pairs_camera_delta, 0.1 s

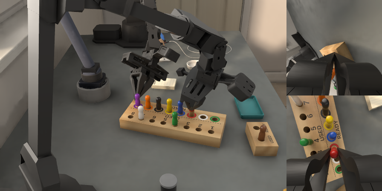R 126 26 760, -7 67 74, 51 -62 60, 13. L -16 3 852, -24 94 -25, 73 34 59, 0. Camera 494, -5 -85 -53

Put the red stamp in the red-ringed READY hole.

R: position x=+2 y=+0 z=+4 rotation rx=-4.4 ry=-1.0 rz=+1.7 grip=-10 | L: position x=+0 y=+0 z=+0
